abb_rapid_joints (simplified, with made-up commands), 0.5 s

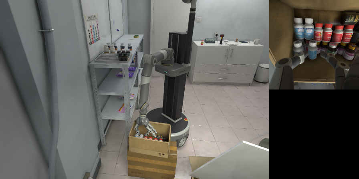R joints -20 79 4 84 -8 9 -105, 595 242 523, 13 11 -99, -62 78 1, 40, tips 0 -33 176, 30 125 157, 0 31 178, -30 124 157. Torso joints 740. Base. Camera 1325 1140 1577, -53 -72 -46, -80 60 -3
MoveAbsJ [-19.5,79.3,4.3,83.6,-7.9,9.3,-105.5], v10, fine, tool0;
g_MoveTo 40.4;
Set_thumb [0.0,-32.8,176.3];
Set_index [30.3,124.6,156.7];
Set_middle [0.0,30.9,177.8];
Set_ring [-30.3,124.3,156.9];
Set_torso [739.9];
Set_base [0.0,0.0,0.0];

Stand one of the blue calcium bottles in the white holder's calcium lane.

MoveAbsJ [-18.9,81.6,4.4,81.5,-8.3,8.5,-105.3], v40, fine, tool0;
g_MoveTo 40.0;
Set_thumb [0.0,-32.6,176.3];
Set_index [30.3,124.7,156.6];
Set_middle [0.0,31.0,177.7];
Set_ring [-30.3,123.7,157.2];
